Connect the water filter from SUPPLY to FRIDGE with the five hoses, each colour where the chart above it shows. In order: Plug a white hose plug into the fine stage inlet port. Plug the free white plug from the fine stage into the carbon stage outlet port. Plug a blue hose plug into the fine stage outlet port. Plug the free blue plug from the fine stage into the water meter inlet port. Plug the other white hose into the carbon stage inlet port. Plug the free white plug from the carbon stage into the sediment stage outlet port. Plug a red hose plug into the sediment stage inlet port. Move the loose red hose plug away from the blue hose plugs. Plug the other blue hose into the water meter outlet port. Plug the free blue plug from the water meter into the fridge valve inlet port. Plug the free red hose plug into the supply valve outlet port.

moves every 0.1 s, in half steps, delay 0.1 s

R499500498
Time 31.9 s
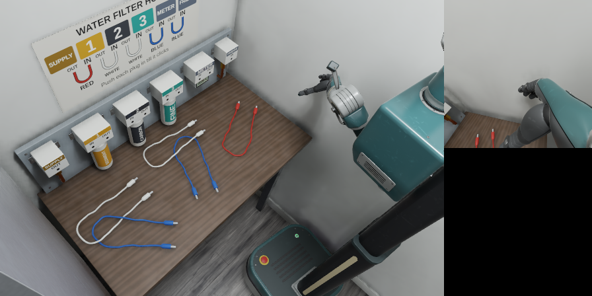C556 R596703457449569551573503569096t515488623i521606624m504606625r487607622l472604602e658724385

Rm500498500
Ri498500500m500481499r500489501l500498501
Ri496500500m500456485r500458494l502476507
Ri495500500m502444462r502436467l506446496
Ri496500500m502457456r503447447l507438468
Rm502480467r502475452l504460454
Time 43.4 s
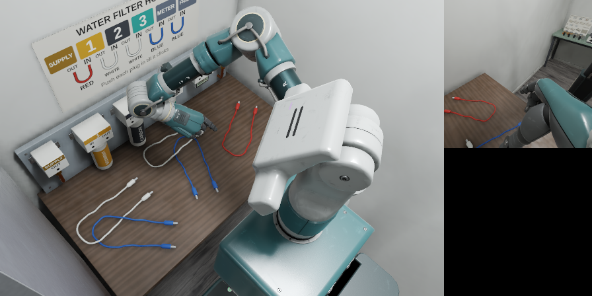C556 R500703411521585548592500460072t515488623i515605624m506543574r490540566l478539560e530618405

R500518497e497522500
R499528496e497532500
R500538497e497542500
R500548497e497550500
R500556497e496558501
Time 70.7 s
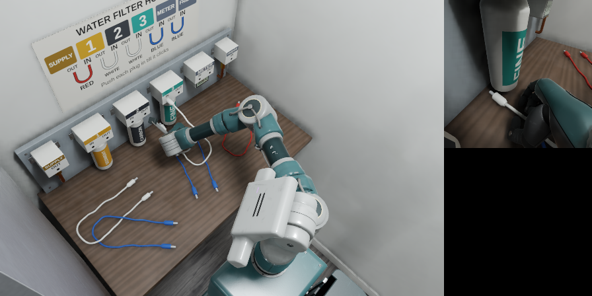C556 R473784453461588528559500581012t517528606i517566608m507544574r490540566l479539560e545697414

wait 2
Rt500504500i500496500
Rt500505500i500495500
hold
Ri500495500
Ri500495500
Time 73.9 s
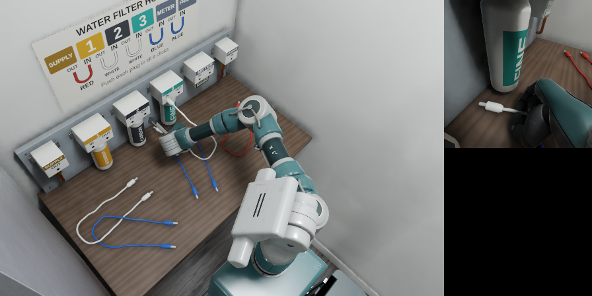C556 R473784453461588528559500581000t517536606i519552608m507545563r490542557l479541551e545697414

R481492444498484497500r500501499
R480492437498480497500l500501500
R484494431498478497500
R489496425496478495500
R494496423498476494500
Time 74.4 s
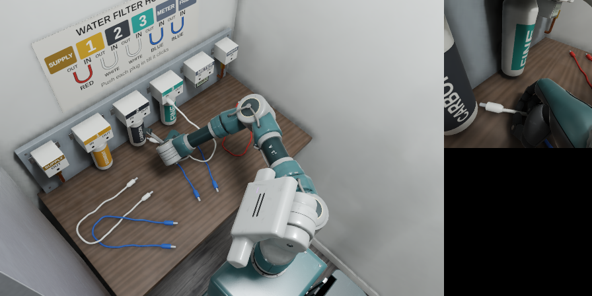C556 R468783440460589521547500588000t517536606i519552608m507545562r490543556l478542551e544695414

R501498425498476494500
R509500431498480494500
R515502439499484496500
R520504445499486496500
R523506451498488497500
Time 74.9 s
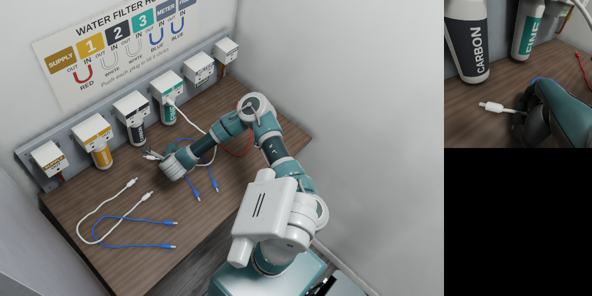C556 R469783423461591512530500595000t517536606i519552608m507545562r490543556l478542551e544693414

R520508461498492497500
R516508472499494498500
hold
Rt501507497i501493496
Rt501506497i501494496
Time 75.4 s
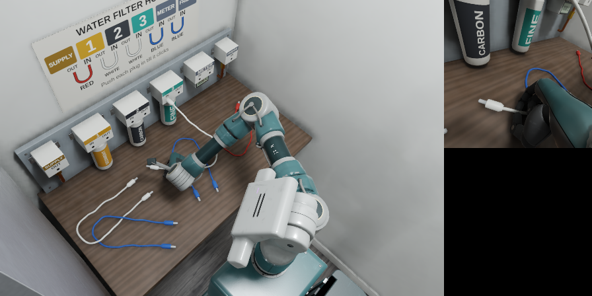C556 R473784414462592509524501597000t517536606i519552608m507545562r490543556l478542551e546694415

Rt501505498i501495497
Rt501506498
Rt501503499i501498498m500500502r500500501l501499501
Rt500497501i499506499m500497504r500500504l501499504
Rt500492500i498513500m499497508r500499506l500499505
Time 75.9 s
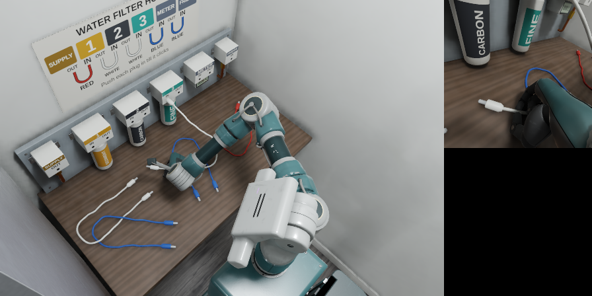C556 R473784414462592508524501597000t517536606i519553608m507545563r490543557l478541551e546694415

Rt500491501i498514500m499499508r500498508l501498507
R500500497t500491501i499512500m500500506
Rt500494501i499508500m500502505r500498504
Rt499495500i499505500m500501503r500499502l500500501
Ri499501500r500499502
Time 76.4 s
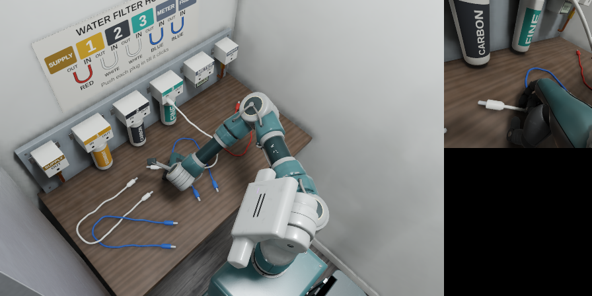C556 R473784414462592508524501597015t518526606i517569607m506543573r490540565l479539559e546694415

R490494497500498500500t500504499i501496499m500500499r499500500
R479486499503494500500t501511497i502490497m500500497r500500498l500500498
R467482501503492500500t502518494i503484493r500500497
R464484500501492502500t501516494i502486494m500500497r500500497l501500497
R464488500501492502500t499493503i498506504m500500502r500500502l500500502
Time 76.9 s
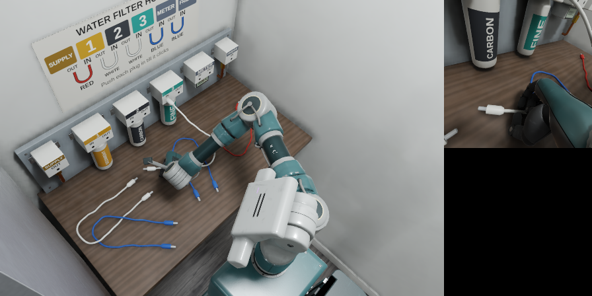C556 R469782415462592508520500598000t518537602i519558603m506543572r490540564l479539557e544693414

R466492499501492502500r500500502l500500502
R478496497m500500502e482496494
Ri499504501m500500501r500501501l500500501
Rm500500501
hold
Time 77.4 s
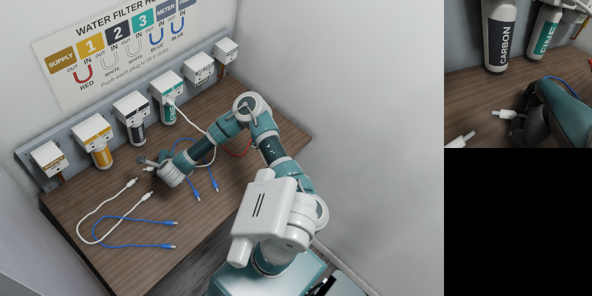C556 R463781415461592507516500599013t517527606i517567608m506543574r490540566l479539559e540691413

hold
R496498498500490500500
R492496496500482500500
R492494496500476500500
R493494495500474500500
R492494496500474500500
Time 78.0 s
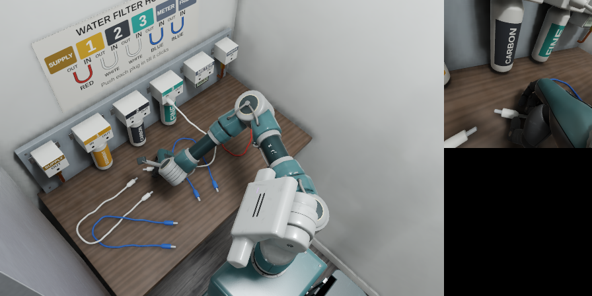C556 R462781414461592502506500600013t517527607i517567608m506543574r490540566l478539560e542690414

R492498496500476503500
R492506496500484503500
R495514497500490500500
R495520497
R495522497
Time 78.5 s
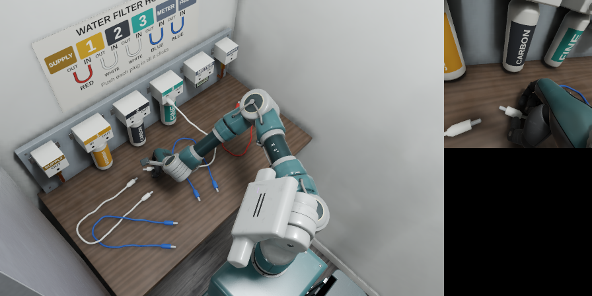C556 R460782414460592495489500599013t517527607i517567608m506543574r490540566l478539560e545690414

R499518496
hold
hold
R502504499
hold
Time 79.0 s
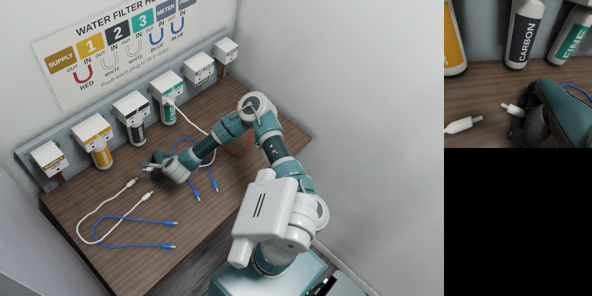C556 R460784413460592495488500599013t517528606i517567607m506543574r490540566l478539560e544692414

Rt500504500i501495500
hold
hold
Ri500495500
Rt499502501
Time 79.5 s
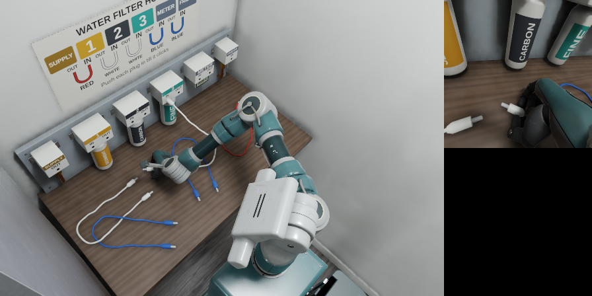C556 R460784413460592495488500599008t518530606i518562607m506543574r490540566l478539560e544692414

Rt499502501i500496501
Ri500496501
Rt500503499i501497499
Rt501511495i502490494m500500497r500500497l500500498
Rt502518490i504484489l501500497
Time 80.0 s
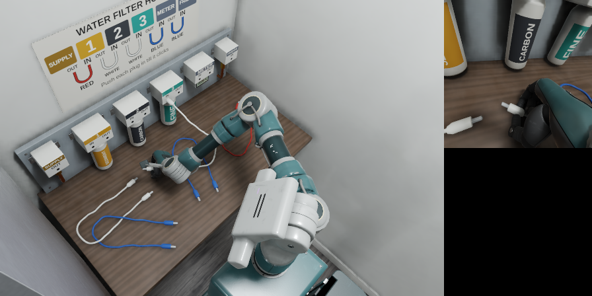C556 R460784414460592495488500599004t518532607i518558608m506543574r490540566l478539560e544692414

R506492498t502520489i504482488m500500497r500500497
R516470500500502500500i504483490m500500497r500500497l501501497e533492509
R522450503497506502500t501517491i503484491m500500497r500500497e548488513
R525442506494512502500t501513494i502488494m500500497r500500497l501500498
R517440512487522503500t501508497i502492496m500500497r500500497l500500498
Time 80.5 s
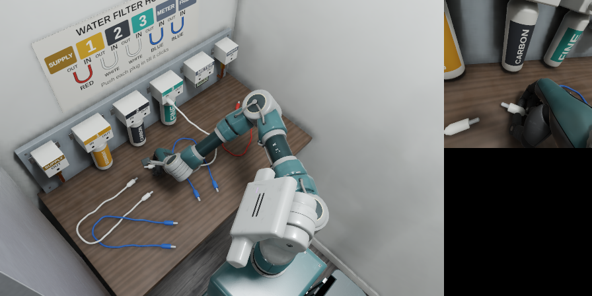C556 R462780414460591495490501599001t518534605i519557607m506544570r490540562l479540555e549691416

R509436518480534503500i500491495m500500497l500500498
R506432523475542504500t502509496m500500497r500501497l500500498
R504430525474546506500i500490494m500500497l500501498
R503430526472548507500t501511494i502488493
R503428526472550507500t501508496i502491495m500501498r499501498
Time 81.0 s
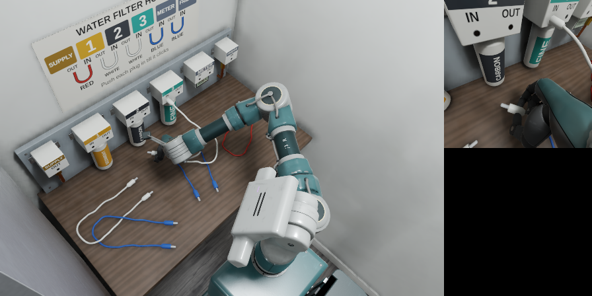C556 R465764419455589492518518597002t517534606i518558608m506544565r490541558l479540553e556684416

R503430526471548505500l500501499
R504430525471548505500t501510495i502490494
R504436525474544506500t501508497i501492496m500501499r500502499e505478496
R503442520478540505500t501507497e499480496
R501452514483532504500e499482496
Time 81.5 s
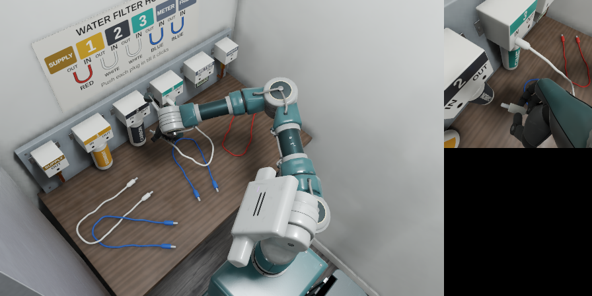C556 R466746426446584491553542574001t516535605i519557607m506545563r490542556l478542551e558678416

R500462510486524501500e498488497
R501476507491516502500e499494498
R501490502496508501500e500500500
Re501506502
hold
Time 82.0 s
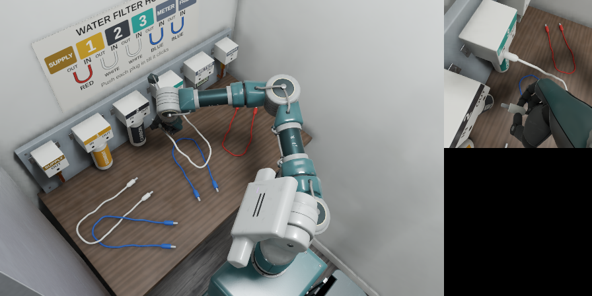C556 R466738429443582493565550558001t516535605i518557608m506545562r490543556l478542551e558675415

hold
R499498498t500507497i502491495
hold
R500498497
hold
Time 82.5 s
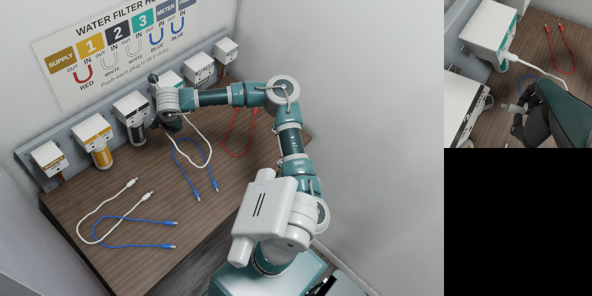C556 R466738429443582493565550558001t515535606i519557608m506545562r490543556l478542551e558676415

hold
hold
hold
hold
R496498501496504495500
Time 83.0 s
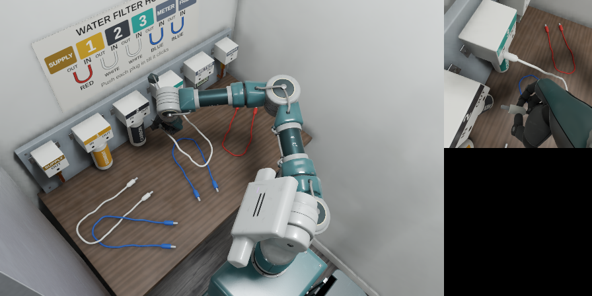C556 R466738429443582493565550558001t515535606i519557608m506545562r490543556l478542551e558676415

R491498505494506492500
R487500506491508492500
R487500506491508492500
R488498507491508489500
R489496506491508489500
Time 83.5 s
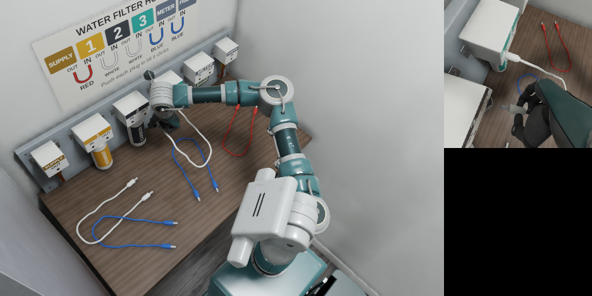C556 R464739431447584491570550551001t514535606i519557608m506545562r490543556l478542551e553676415

R491498505494506492500
R493498503493506495500
hold
hold
hold
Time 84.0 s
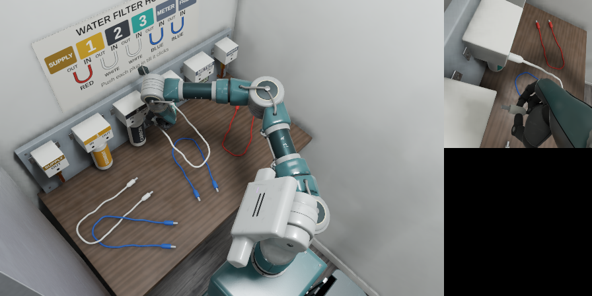C556 R462739432452587488576548544001t514535606i519557608m506545562r490543556l478542551e547676413

hold
hold
hold
hold
Rt501507496
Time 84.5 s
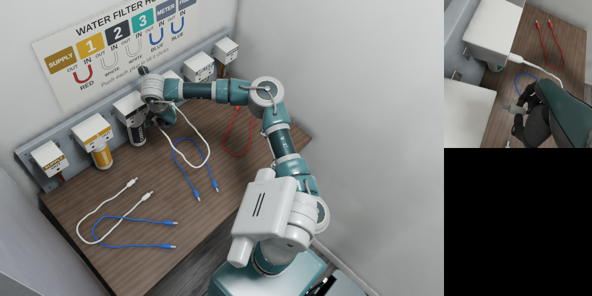C556 R462739432452587488575548545001t514535606i519557608m506545562r490543556l478542551e547676413

hold
hold
hold
hold
hold
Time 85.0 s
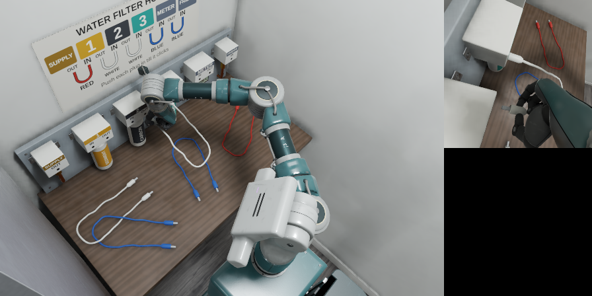C556 R462739432452587488575548545001t513535605i519557608m506545562r490543556l478542551e547676413

hold
hold
hold
hold
hold
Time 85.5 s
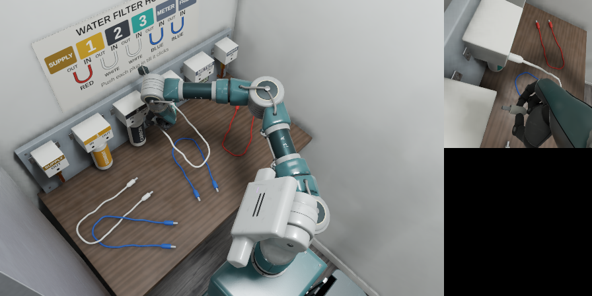C556 R462739432452587488575548545000t513536605i519557608m506545562r490543556l478542551e547676413

hold
hold
hold
hold
hold
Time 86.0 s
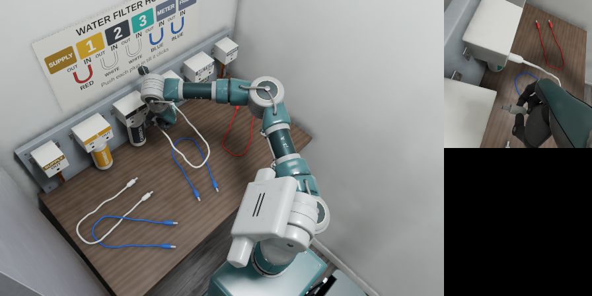C556 R462739432452587488575548545000t513536605i519557608m506545562r490543556l478542551e547676413

hold
hold
hold
hold
hold
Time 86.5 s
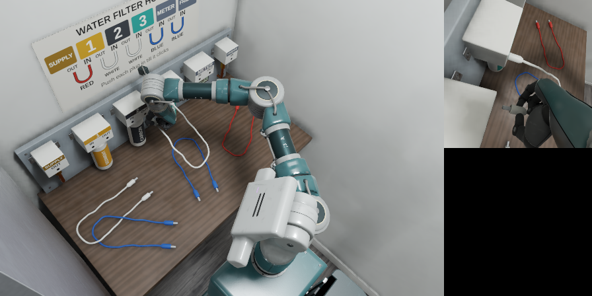C556 R462739432452587488575548545001t513536605i519557608m506545562r490543556l478542551e547676413

hold
hold
hold
hold
hold
